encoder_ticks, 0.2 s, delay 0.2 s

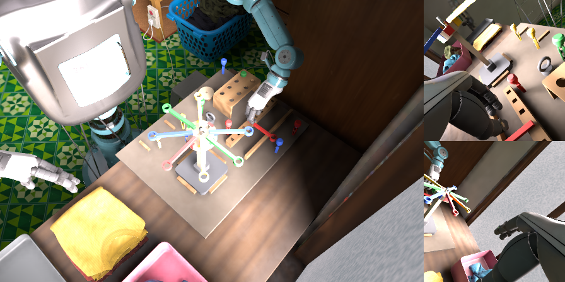R joints 58 86 -32 124 101 -50 -3, 448 -282 353, 26 22 -94, 72 61 34, 96, tips 15 -12 123, 21 106 124, 4 106 125. L joints 91 54 -103 71 131 -63 -84, 514 319 112, -1 1 -100, -8 100 1, 17, tips 15 -31 125, 21 -63 126, 4 -63 125. Torso joints 319. Base. Camera 879 -238 991, -37 37 -85, 68 73 2
2708,3028,1679,3460,3197,1477,2018,96,15,-12,123,21,106,124,4,106,125,3085,2667,871,2853,3541,1327,1093,17,15,-31,125,21,-63,126,4,-63,125,319,0,0,2048

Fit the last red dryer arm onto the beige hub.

2707,3028,1678,3460,3196,1478,2018,96,15,-12,123,21,106,124,4,106,125,3035,2627,883,2754,3561,1320,1023,18,15,-31,125,21,-63,126,4,-63,125,320,0,0,2048
